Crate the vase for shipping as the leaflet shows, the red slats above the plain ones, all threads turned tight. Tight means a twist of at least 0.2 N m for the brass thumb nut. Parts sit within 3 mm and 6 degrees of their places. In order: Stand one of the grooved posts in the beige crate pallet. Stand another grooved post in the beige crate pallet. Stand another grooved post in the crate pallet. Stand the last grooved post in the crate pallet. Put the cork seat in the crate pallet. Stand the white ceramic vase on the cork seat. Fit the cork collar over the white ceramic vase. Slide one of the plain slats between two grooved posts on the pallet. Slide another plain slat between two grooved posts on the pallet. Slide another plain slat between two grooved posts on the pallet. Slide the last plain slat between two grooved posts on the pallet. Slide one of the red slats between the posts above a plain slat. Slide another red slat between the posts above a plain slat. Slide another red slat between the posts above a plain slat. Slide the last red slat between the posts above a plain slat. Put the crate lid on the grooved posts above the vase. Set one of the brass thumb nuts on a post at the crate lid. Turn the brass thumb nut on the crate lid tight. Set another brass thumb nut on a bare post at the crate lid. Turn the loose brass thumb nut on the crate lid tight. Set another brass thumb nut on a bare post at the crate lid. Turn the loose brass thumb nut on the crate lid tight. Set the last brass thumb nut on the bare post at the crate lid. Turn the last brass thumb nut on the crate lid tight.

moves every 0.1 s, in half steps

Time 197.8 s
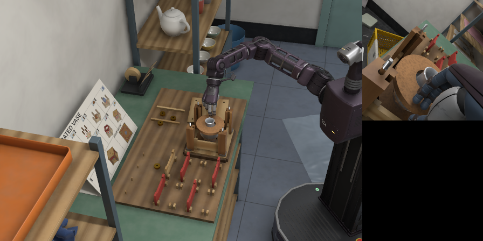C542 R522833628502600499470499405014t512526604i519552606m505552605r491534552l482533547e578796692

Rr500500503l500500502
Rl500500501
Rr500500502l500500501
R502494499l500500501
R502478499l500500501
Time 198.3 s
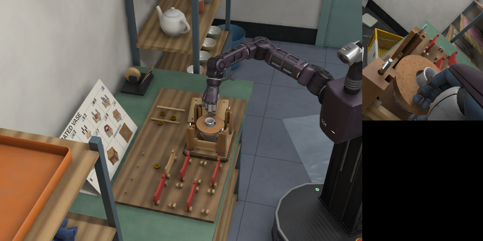C542 R522832629502600499470499405014t512526604i519552606m505552605r491534555l482533549e578796692

R502456499r500499501l500500501
R502434499503500500500
R502424499
R503434498502500503500l501500501e502470489
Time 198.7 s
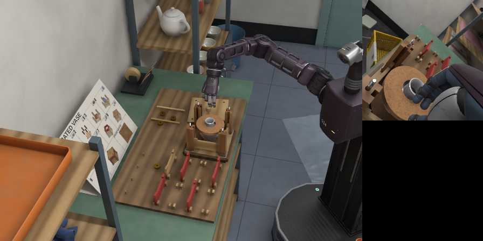C542 R522819629501600500470500405014t512526604i519552606m505552605r492534555l482533549e577792690

R503454498e501478492
R502476499e501488494
R502490499
hold
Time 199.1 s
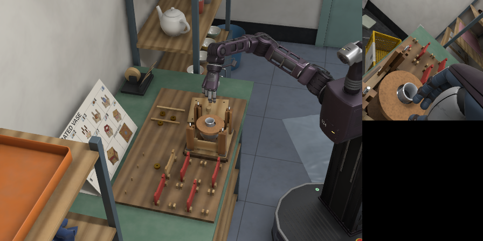C542 R522815629500600500470500405014t512526604i519552606m505552605r492534556l482533550e578789689

hold
hold
B504499497
B515496488
B527493478
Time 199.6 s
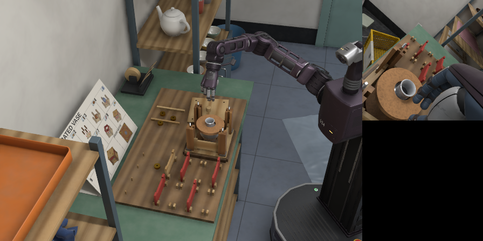C542 R519814632500600500468500405014t512526604i519552606m505552605r492534556l482533550e576789690

B531492475
B523494482
B512497491
B513497489
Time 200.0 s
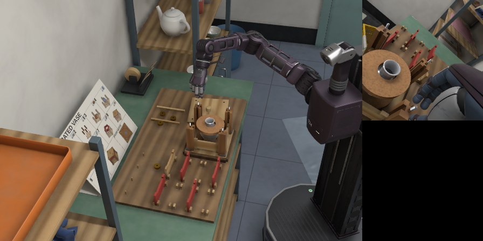C542 R509815638500600500463500407014t512526604i519552606m505552605r492534556l482533550e570789694

B524495481
B531494476
B526495480
B514498490
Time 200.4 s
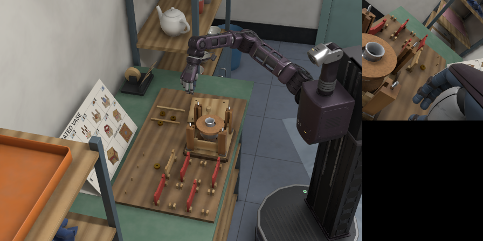C542 R498816645501600500457500410014t512526604i519552606m505552605r492534556l482533550e564789697

B512499490
B522498482
B530496476
B527496479
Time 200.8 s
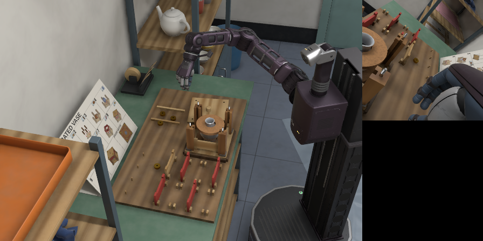C542 R492815652500600500452500412014t512526604i519552606m505552605r492534556l482533550e560789700

B516498488
B512499491
B520499484
B530499477
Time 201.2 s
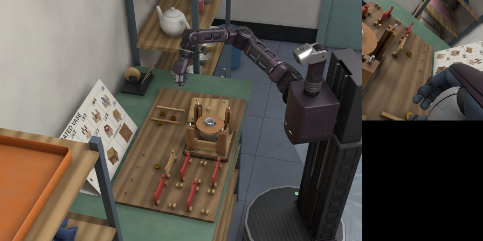C542 R488814657499600500449500414014t512526604i519552606m505552605r492534556l482533550e556789703

B529499478
B518499486
hold
hold
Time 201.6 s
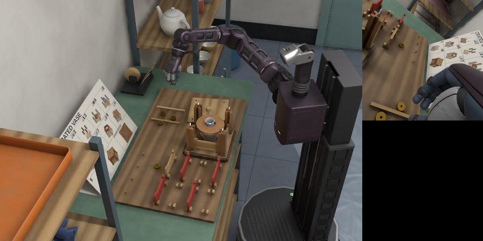C542 R481815662500600500446500416014t512526604i519552606m505552605r492534556l482533550e552789705

hold
hold
hold
hold
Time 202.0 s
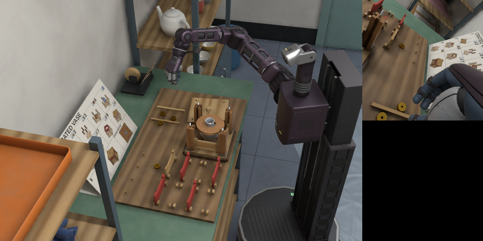C542 R481815661500600500446500416014t512526604i519552606m505552605r492534556l482533550e552789705

R503498498
hold
hold
R499506478500508500500t500498500i500503499m500503500
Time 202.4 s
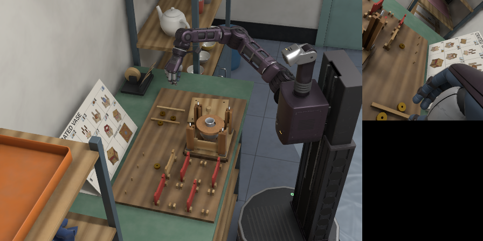C542 R482815661500600500445500416014t512526604i519552606m505553605r492534556l482533550e552789705

R499512457500518500500t500497500
R497520429500528500500i500503500
R494528409500538500500
R491536389500548500500e474470462
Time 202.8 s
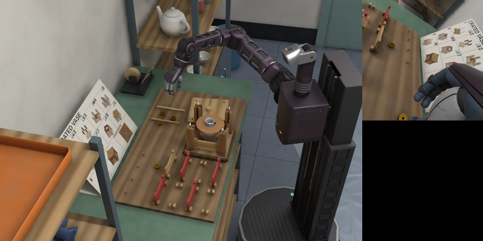C542 R480820646501600500428501431020t512523604i519556605m505555605r492534556l482533550e549787702

R490540378501552502500e463454440
R490542370500554503500e455448419
R491542369500556503500
R490542370498556501500
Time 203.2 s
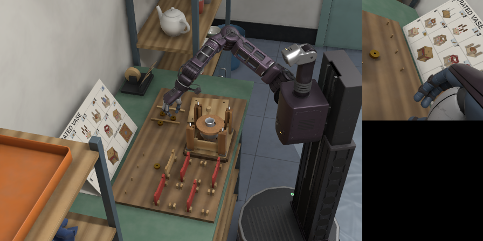C542 R478829620500600500407501464020t512523604i519556605m505555605r492534556l482533550e540777686

R490540370498556501500
R490542370498556501500e453486350
R491540372501556502500e461502339
R491538379501552502500e466530350
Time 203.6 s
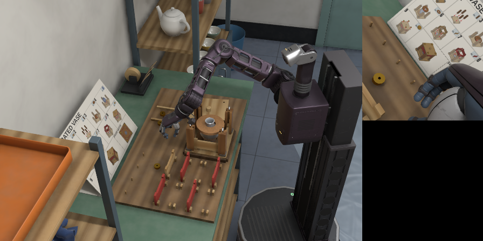C542 R475837594501600500400501502020t512523604i519556605m505555605r492534556l482533550e530774656

R492536391500546503500e475546366
R493532414500536503500e489542390
R498526438501526502500e499532415
R501524467501516502500
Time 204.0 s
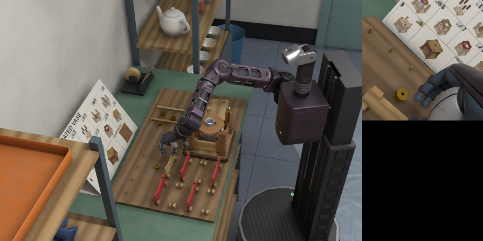C542 R474844577500600501403500526020t512523604i519556605m505555605r492534556l482533550e527783632

R501524487
R502516499
hold
hold
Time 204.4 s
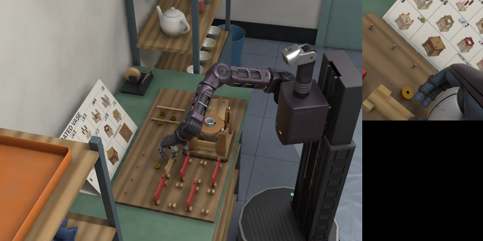C542 R474847577500600500404500527020t512523604i519556605m505555605r492534556l482533550e526785630

R502498499
hold
R502510499
R502526499499500498500
R502536499
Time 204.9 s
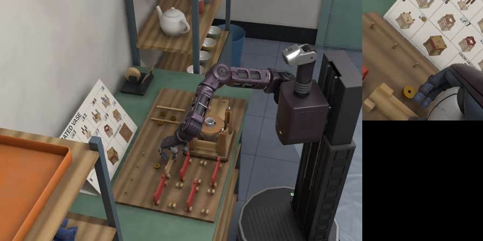C542 R473849577500600500404500527020t512523604i519556605m505555605r492534556l482533550e526786629

R502536499
R503526498
hold
R502502499
